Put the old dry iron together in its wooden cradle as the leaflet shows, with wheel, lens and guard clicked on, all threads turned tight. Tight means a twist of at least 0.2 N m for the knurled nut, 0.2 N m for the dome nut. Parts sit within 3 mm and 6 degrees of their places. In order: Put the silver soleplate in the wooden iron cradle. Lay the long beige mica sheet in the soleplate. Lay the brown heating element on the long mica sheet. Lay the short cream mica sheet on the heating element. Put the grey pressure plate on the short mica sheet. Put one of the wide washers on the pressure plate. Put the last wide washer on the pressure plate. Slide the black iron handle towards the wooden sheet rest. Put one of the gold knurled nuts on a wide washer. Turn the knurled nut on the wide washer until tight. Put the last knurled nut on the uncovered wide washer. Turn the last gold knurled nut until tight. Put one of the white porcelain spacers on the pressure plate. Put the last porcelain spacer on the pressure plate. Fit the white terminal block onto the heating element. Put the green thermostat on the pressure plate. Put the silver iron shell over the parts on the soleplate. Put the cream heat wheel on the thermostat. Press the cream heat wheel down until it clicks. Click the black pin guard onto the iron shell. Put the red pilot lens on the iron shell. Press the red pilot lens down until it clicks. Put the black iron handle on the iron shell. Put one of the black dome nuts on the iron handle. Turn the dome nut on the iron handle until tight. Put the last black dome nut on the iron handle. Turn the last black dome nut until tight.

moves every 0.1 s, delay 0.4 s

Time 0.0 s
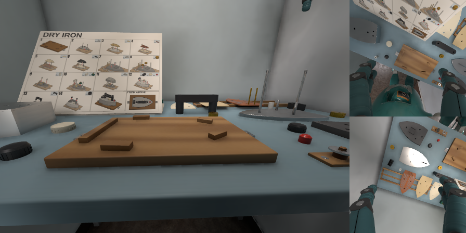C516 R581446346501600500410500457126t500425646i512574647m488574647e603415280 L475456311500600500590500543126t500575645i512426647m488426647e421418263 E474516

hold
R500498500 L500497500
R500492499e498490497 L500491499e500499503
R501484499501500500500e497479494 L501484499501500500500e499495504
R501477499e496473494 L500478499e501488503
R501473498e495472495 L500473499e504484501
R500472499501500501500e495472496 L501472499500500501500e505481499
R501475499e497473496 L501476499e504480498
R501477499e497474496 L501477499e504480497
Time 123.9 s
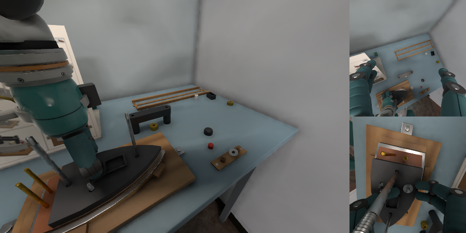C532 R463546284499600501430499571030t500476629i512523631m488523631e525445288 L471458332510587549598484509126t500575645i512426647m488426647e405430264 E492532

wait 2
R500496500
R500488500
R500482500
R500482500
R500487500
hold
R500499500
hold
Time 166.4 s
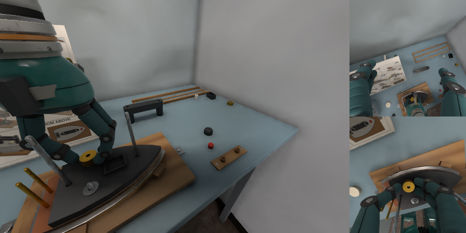C532 R463540284500600500590500543025t500478646i512521647m488521646e523438285 L441458328499586550599494512126t500575645i512426647m488426647e389433252 E492532

hold
Rt500505499i500495499m500496500
R501500500500501500500t500506499i500494499m500495500
R500499500500504500500t500506500i500494500
R500499500500511500500t500500501i500495500m500495500e497495496
R500500500500528500500t500499500i500501500m500495500
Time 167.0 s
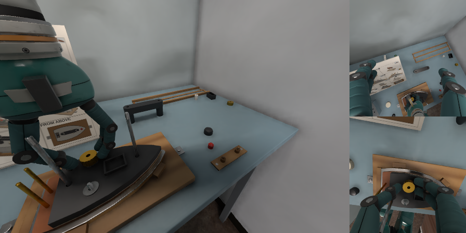C532 R463541284500600500574500567025t500478646i512521647m488521646e525441287 L441458328499586550599494512126t500575645i512426647m488426647e389433252 E492532

R500500501500545500500t500505498i500497499m500497499
R499500501500554500500t500510496i500494498m500496498
R500500501500555500500t500512495i500492497m500495497e489486487
R500500501500555500500t500509497i500494498m500495498
R501499501500555500500t500508497
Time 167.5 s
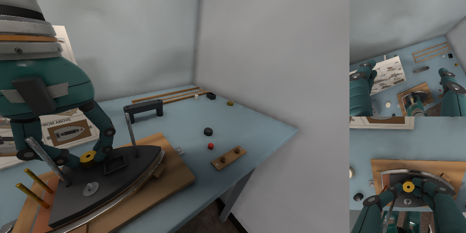C532 R463541284500600500591500541018t500481646i512517647m488516647e523438284 L441458328499586550599494512126t500575645i512426647m488426647e389433251 E492532

R501499501500555500500i500493498m500494498
R501499501500551500500t500509497
R500499501500532500500
hold
Rt500510496i500492497m500493498
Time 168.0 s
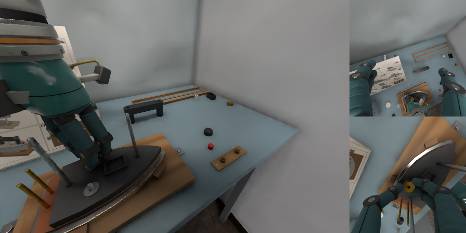C532 R463541284500600500582500443016t500483645i512517647m488516646e517431277 L441459328499586550599494512126t500575645i512426647m488426647e389433251 E492532

R500499500500500500500
hold
R500499500500499500500t500507497i500494498m500494498
R500499500500496500500t500502499i500498499m500498499
R500499500500489500500t500499500i500501500m500501500
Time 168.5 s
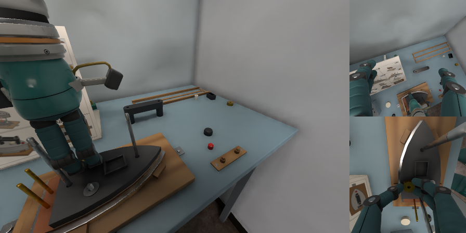C532 R463541284500600500554500416016t500484645i512517647m488516647e515430275 L441458328499586550599494512126t500575645i512426647m488426647e389433251 E492532

R500499500500472500500t500498500i500502500m500503500
R500500500500455500500t500497500i500503500m500504500e509507511
R500501499500447500500t500497500i500503500
R500501498500445500500m500503500
R500499499500445500500t500498500m500501500
R500500499500446500500
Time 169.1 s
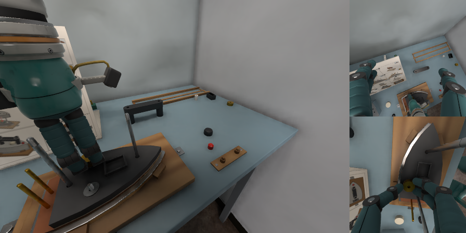C532 R463541284500600500577500436019t500482645i512519647m488518647e517432278 L441458328499586550599494512126t500575645i512426647m488426647e389433251 E492532

R500500499500445500500e509512510
R500501499500449500500
R500500500500468500500
hold
Ri500499500
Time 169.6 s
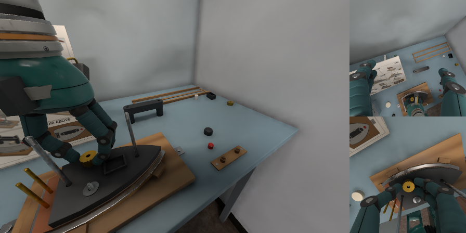C532 R463540284500600500594500533025t500479646i512521647m488521647e523439285 L441458328499586550599494512126t500575645i512426647m488426647e389433251 E492532

hold
R500500499500500500500t500504500i500495500m500496500
Rt500505500i500494500m500495500
Rt500505500i500494500m500495500
R500501500500504501500t500505500i500497499m500495500
R500501500500511501500t500500499i500499499m500495500
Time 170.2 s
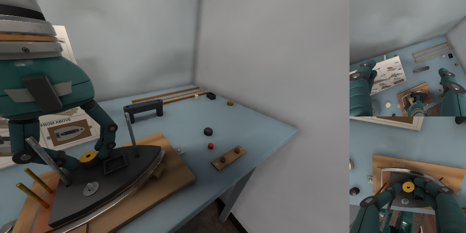C532 R463541284500600500575500566025t500478646i512521647m488521647e525441286 L441458328499586550599494512126t500575645i512426647m488426647e389433251 E492532

R500500500500528500500t500503499i500496498m500498499
R499500500500545499500t500507497i500492498m500495498e491489490
R499500501500553500500t500509497i500492498
R500500501500555500500m500495498
R500500501499555500500e489487487
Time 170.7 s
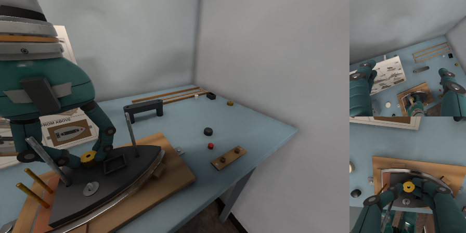C532 R463541284499600500583501556017t500482646i512517647m488516647e524439286 L441458328499586550599494512126t500575645i512426647m488426647e389433251 E492532

R500499501500555500500m500495498
R500499501500555500500
R500499501500551500500
R500499501500532500500
R500499501500511500500
